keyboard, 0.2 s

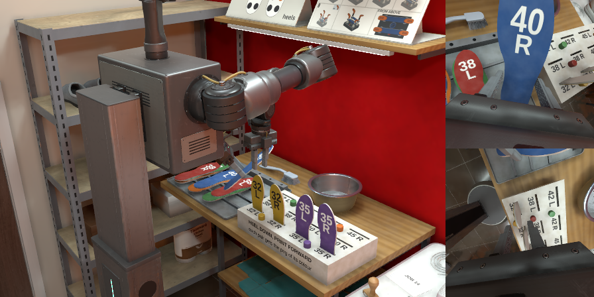R 104 730 1586, -3 100 0, 84 3 54, 32. L 45 831 1753, 64 77 -5, 3 -9 -100, 68. Base. Camera 1722, -1 39 92, 100 4 0

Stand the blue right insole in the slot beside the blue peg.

R> d4 r20 w20 e6 j3 L> d1 r15 w2 i1 e4 l7 x8
